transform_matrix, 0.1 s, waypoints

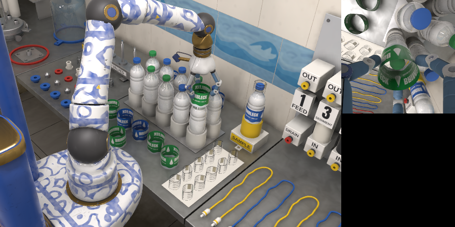R 538 28 253, 7 -2 -100, 99 -8 7, 65, tips 0 -40 147, 35 20 146, -35 20 146. Base. Camera -335 -677 1027, 56 55 -62, 72 -70 4
matrix: 0.079 0.995 0.066 0.538 0.997 -0.078 -0.019 0.028 -0.014 0.067 -0.998 0.253; gripper: 0.065; thumb: 0.000 -0.040 0.147; index: 0.035 0.020 0.146; middle: -0.035 0.020 0.146
base: 0.000 0.000 0.000

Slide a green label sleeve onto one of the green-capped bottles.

matrix: 0.079 0.995 0.065 0.539 0.997 -0.078 -0.020 0.029 -0.014 0.066 -0.998 0.191; gripper: 0.050; thumb: 0.000 -0.039 0.146; index: 0.032 0.019 0.147; middle: -0.033 0.019 0.147
base: -0.001 0.001 -0.001
